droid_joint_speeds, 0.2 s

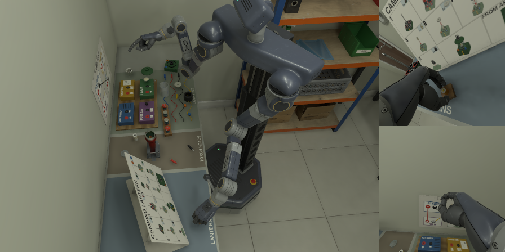R joints 91 35 -14 135 58 -101 31, 325 -440 441, 63 13 -76, 58 -73 36, 0, tips 33 78 95, 29 110 122, 6 40 64, -10 37 59, -22 37 55. L joints -41 29 81 79 0 -56 -49, 533 266 34, 4 0 -100, -100 5 -4, 26, tips 15 -26 124, 23 -68 125, 7 -67 125, -10 -40 66, -22 -39 60. Torso joints 691. Base. Camera 871 578 1379, -38 -45 -81, -77 64 0

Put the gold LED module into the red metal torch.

[0.00, 0.00, 0.00, 0.00, 0.00, 0.00, 0.00, 1.00, 0.000, 0.000, 0.000, 0.000, 0.000, 0.000, 0.000, 0.000, 0.000, 0.000, 0.000, 0.000, 0.000, 0.000, 0.000, -0.02, -0.01, 0.01, 0.01, 0.01, 0.00, 0.01, 0.73, 0.000, 0.000, 0.000, 0.000, 0.000, 0.000, 0.000, 0.000, 0.000, 0.000, 0.000, 0.000, 0.000, 0.000, 0.000, 0.000, 0.000, 0.000, 0.00]
